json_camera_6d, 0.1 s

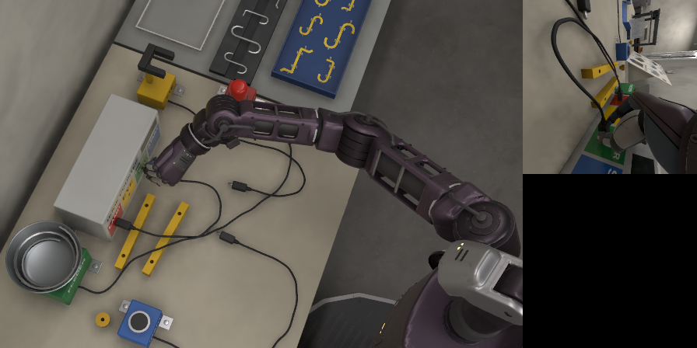R -215 -4 1409, -71 7 70, -28 89 -37, 5, tips 15 26 104, 13 49 106, 6 38 53, -8 36 47, -18 35 43. Base. Camera 1373, 7 -36 -93
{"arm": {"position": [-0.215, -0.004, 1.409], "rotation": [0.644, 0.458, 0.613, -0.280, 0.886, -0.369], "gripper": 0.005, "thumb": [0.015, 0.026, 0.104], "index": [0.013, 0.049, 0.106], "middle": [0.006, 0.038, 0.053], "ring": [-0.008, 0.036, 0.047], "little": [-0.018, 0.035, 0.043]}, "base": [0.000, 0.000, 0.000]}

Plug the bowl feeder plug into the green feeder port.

{"arm": {"position": [-0.218, -0.006, 1.409], "rotation": [0.635, 0.451, 0.627, -0.272, 0.891, -0.365], "gripper": 0.000, "thumb": [0.013, 0.036, 0.101], "index": [0.015, 0.037, 0.102], "middle": [0.006, 0.038, 0.053], "ring": [-0.008, 0.036, 0.047], "little": [-0.018, 0.035, 0.043]}, "base": [0.000, 0.000, 0.000]}
